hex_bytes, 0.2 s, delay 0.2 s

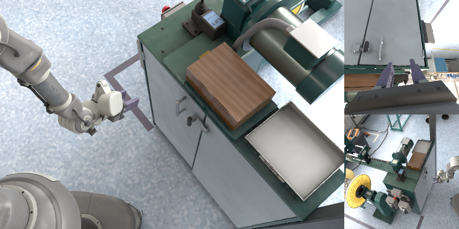R -143 880 424, 50 65 57, -81 13 57, 44. Camera 1316, 0 92 39, 100 0 0

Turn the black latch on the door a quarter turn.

90865F9098A46778C2883
